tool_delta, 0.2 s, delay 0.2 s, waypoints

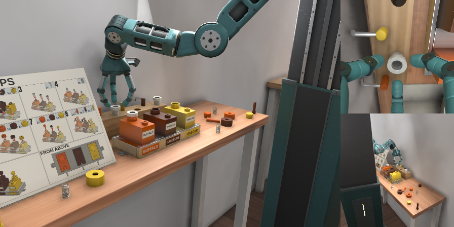R -167 277 992, 0 100 1, 32 0 -95, 43, tips 0 -30 152, 26 15 152, -26 15 152. Base. Camera 397, 1 30 95, 100 -4 0

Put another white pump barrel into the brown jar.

R500500519500500498501t500500500i500500500m500500501 B500500500
